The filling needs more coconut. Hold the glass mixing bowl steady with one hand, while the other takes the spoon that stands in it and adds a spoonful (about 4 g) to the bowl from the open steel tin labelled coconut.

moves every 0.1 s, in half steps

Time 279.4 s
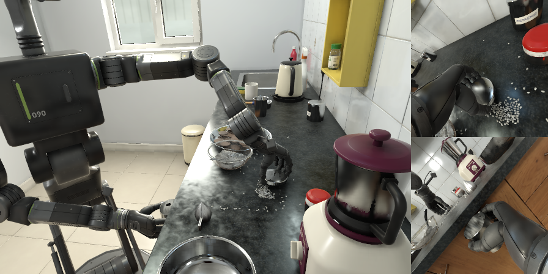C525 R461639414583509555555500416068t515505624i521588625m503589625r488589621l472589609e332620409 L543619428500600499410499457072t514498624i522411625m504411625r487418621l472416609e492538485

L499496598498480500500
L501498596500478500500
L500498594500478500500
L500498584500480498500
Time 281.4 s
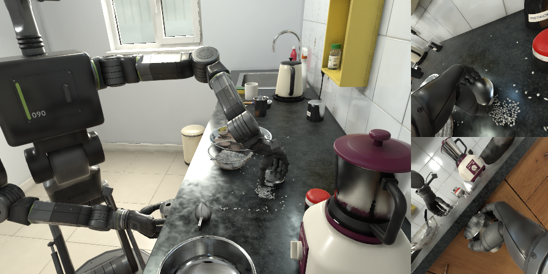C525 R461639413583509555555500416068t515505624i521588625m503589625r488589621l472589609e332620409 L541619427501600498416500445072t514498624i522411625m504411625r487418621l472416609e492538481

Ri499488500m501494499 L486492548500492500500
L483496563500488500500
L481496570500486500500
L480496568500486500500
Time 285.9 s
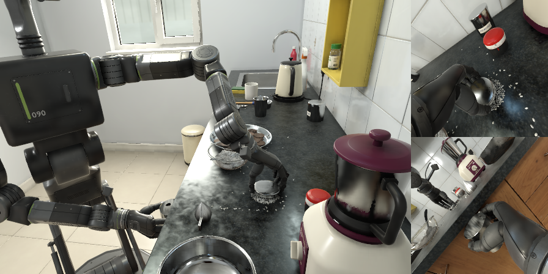C525 R461639413583509555555500416068t515505624i520588625m504589625r488589621l472589609e332620409 L534621413499600497400499491072t514498624i522411625m504411625r487418621l472416609e492538481

L508486498
L534488513
L560492522502500500500
L582496527
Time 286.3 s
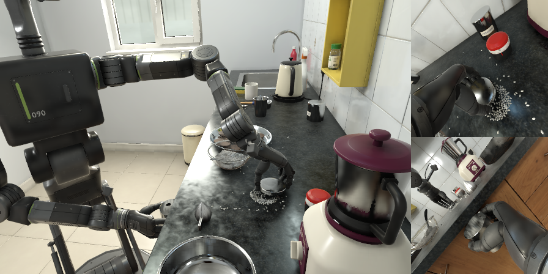C525 R461639414583509555555500416068t515505624i520588625m504589625r488589621l472589609e332620409 L540619414499600498400499491072t514498624i522411625m504411625r487418621l472416609e492538482

L594496528
L590496529500500500500
L573496525
L540496514500500500500
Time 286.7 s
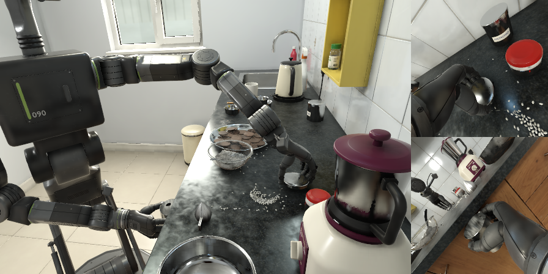C525 R461639414583509555555500416068t515505624i520588625m504589625r488589621l472589609e332620409 L559619420498600498400498491072t514498624i522411625m504411625r487418621l472416609e492541480

hold
hold
hold
L498496500
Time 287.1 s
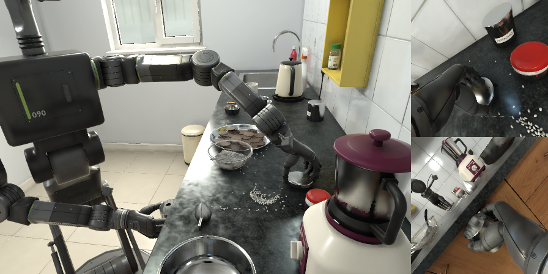C525 R461639413583509555555500416068t515505624i520588625m504589625r488589621l472589609e332620409 L561619421498600498400498491072t514498624i522411625m504411625r487418621l472416609e492541479

hold
hold
L493504497
L489508496
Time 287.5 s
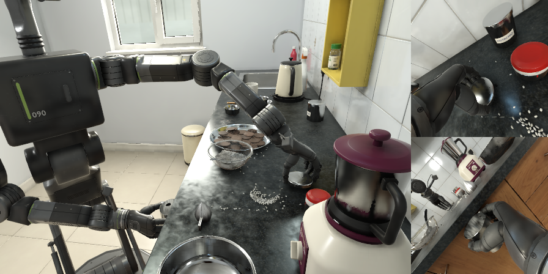C525 R461639414583509555555500416068t515505624i520588625m504589625r488589621l472589609e332620409 L561619420498600498400498491072t514498624i522411625m504411625r487418621l472416609e492541479

L477506491
L466500483
L445496473
L427496467e500482498
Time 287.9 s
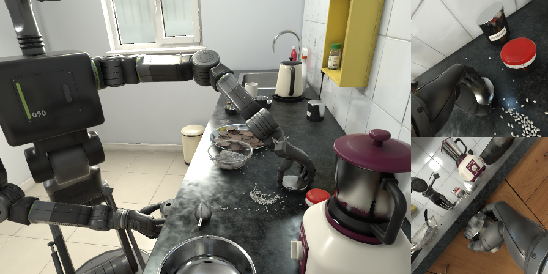C525 R461639414583509555555500416068t515505624i520588625m504589625r488589621l472589609e332620409 L554620417499600498400498491072t514498624i522411625m504411625r487418621l472416609e492541479

L418496463
L420496460
L420498460
L424498463
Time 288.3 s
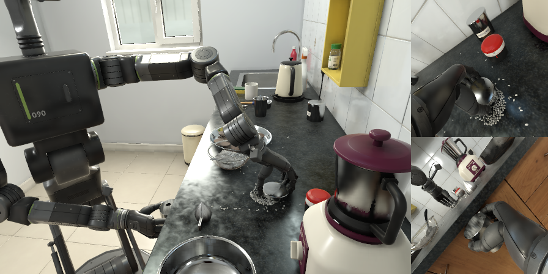C525 R461639413583509555555500416068t515505624i520588625m504589625r488589621l472589609e332620409 L538620409499600498400499491072t514498624i522411625m504411625r487418621l472416609e492538476

L436498469
L454496479
L478490495
L494486510
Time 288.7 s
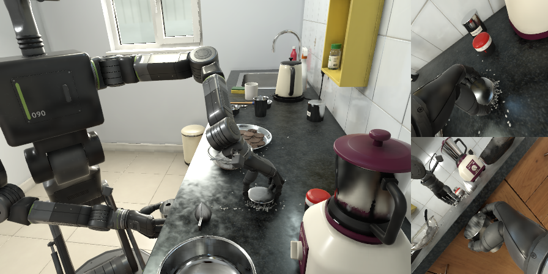C525 R461639413583509555555500416068t515505624i520588625m504589625r488589621l472589609e332620409 L528620404499600498400499491072t514498624i522411625m504411625r487418621l472416609e492537474

L505488532500500498500
L509494551
L513496571
L516496581
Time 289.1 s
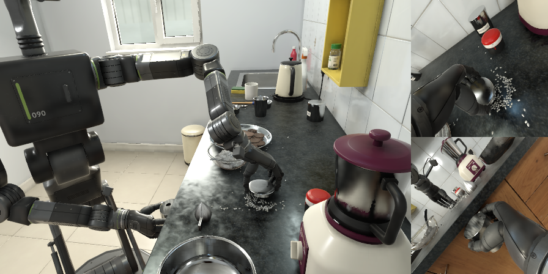C525 R461639414583509555555500416068t515505624i520588625m504589625r488589621l472589609e332620409 L530619412500600498400499491072t514498624i522411625m504411625r487418621l472416609e492537483

L519496586500500498500
L516498582
L514498575498500498500
L511498559
